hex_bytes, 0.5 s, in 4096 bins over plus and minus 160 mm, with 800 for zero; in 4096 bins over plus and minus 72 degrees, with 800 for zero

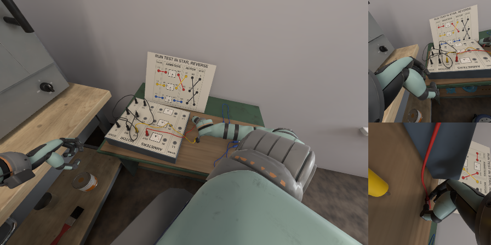R 163 593 465, 47 78 41, -65 0 76, 7, tips 14 23 91, 15 50 94, 5 36 62. L -261 383 144, 46 88 11, 24 0 -97, 11, tips 14 -22 90, 14 -57 92, 6 -36 62. Base. Head -46 46. Camera 608, 9 79 61, 99 -11 0

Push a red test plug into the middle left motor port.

800800800800800800FFF8088997C78177B87BD8018007C6800800800800800800DC0800800800800800800800800800800800800800800
